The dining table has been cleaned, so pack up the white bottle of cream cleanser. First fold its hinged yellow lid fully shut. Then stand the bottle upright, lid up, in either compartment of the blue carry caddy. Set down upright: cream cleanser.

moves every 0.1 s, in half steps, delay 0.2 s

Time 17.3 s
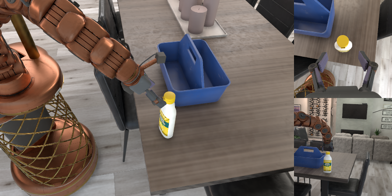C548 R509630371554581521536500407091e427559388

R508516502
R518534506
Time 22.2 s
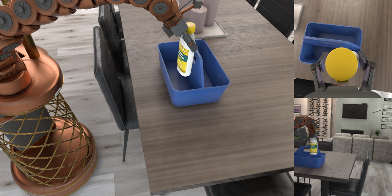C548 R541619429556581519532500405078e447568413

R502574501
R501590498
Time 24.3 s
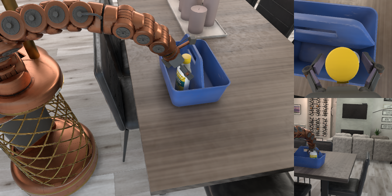C548 R542653429555581520533500406095e450585416

R485434494
R477420491
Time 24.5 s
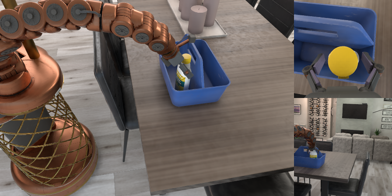C548 R541649429556581520533500406095e448583416

R468416488
R460418485
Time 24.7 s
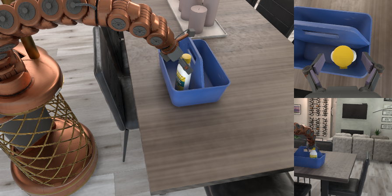C548 R539641428556581520533500406095e445577417

R460426485
R466440487
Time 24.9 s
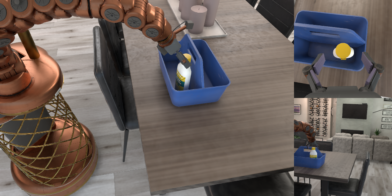C548 R535632427556580520533500406095e441571419

R473458491
R484474495
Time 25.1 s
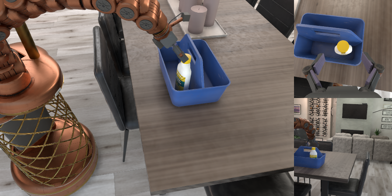C548 R531626426556580520533500406095e437566420

R494488499
hold
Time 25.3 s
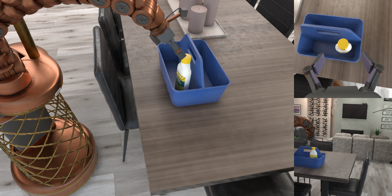C548 R529623425556581519533500406095e435564421

hold
hold
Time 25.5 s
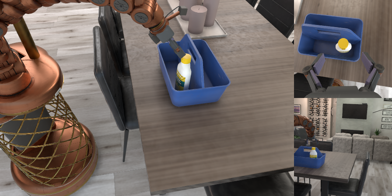C548 R529622425556581519533500406095e435563421

hold
hold
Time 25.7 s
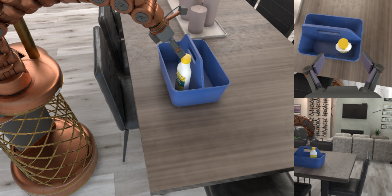C548 R529622425556581520533500406095e435563420

hold
hold
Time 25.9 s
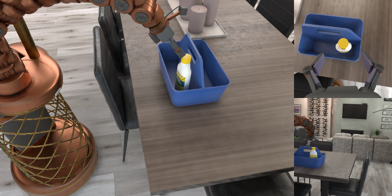C548 R529622425555581520533500406095e436563420

hold
hold
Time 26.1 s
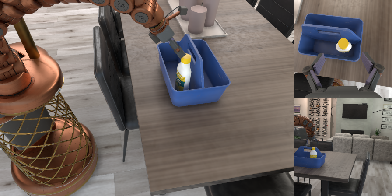C548 R529622425555581520533500406095e436563420

hold
hold
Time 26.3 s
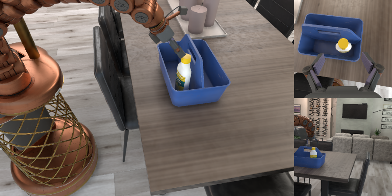C548 R529622425555581520533500406095e436563420

done
